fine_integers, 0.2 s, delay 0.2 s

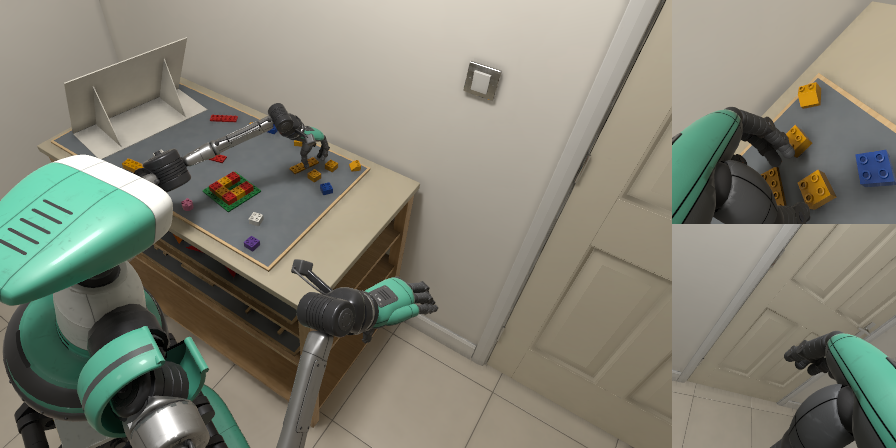R 470 -356 330, 27 0 -96, 96 1 27, 96, tips 15 -12 123, 21 106 124, 4 106 125, -13 107 122, -28 104 102. L 750 325 84, 0 0 -100, -99 -14 0, 43, tips 15 -18 125, 24 -75 125, 6 -76 125, -10 -40 66, -21 -39 60. Base. Camera 100 -685 1071, 41 55 -73, 82 -57 2
46951,-35639,32969,20595,20870,2860,9600,1495,-1203,12307,2111,10564,12424,395,10633,12532,-1254,10668,12163,-2815,10436,10223,75040,32544,8426,-23719,20577,33,4288,1529,-1763,12468,2421,-7535,12496,594,-7567,12478,-957,-4003,6563,-2126,-3928,5972,0,0,0

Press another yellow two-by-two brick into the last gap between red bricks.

46926,-35601,32984,20596,20873,2863,9600,1492,-1200,12307,2112,10562,12425,393,10631,12533,-1256,10666,12164,-2815,10434,10224,75147,32552,8090,-23815,20478,19,4281,1531,-1805,12420,2419,-7539,12494,593,-7572,12474,-960,-3994,6562,-2106,-3929,5976,5,-7,-2
